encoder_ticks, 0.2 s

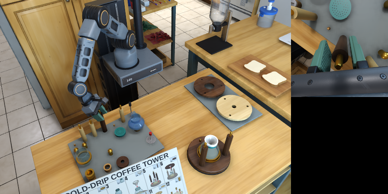R joints 52 36 101 32 52 57, 397 -310 993, 28 32 -91, 75 -66 0, 36. Torso joints 592. Base. Camera 1201 -455 1837, -65 32 -69, 50 86 -7
2644,2459,3203,2407,2642,2698,36,592,0,0,2048

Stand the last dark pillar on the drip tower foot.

2644,2459,3203,2407,2642,2698,1,592,0,0,2048
